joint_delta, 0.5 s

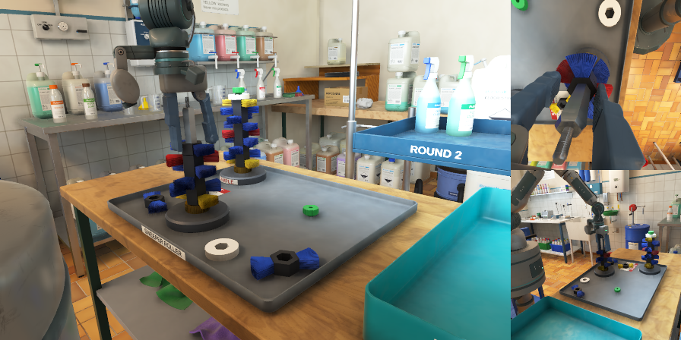R joints -12 38 105 0 37 -40, 559 115 171, -1 0 -100, -79 61 1, 56. Torso joints 275. Camera 15 -298 303, 87 41 -28, 41 -91 -4

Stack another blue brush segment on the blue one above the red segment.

R470470456499573576500
